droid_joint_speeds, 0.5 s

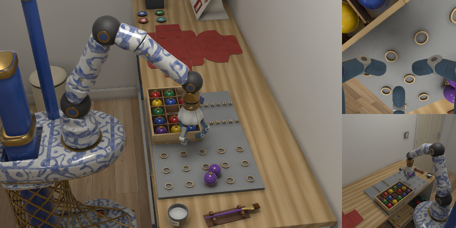R joints 11 19 -5 108 2 53 47, 467 -112 96, -1 0 -100, 44 -90 0, 38, tips 0 -27 133, 24 14 133, -23 13 133. Torso joints 499. Base. Camera 254 -1313 1191, 9 77 -63, 99 -12 0

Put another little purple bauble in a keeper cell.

[0.34, 0.38, -0.07, -0.59, 0.09, 0.21, -0.43, 0.73, 0.000, 0.000, 0.000, 0.000, 0.000, 0.000, 0.000, 0.000, 0.000, 0.000, 0.000, 0.000, 0.000]
